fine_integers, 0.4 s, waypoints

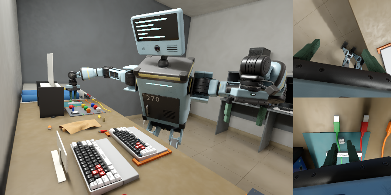R 104 -827 44, 1 1 -100, -97 26 -1, 25. L 401 431 208, 1 0 -100, 34 -94 0, 110. Base. Camera 1053 303 375, -90 -39 -20, -41 91 9
10390,-82656,4386,-19064,24804,-14,2494,40102,43126,20845,-30951,-5375,-130,11000,0,0,0

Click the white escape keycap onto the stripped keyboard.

10465,-82717,1837,-19099,24823,-75,2494,40080,43153,20859,-30949,-5375,-131,11000,-2,10,0
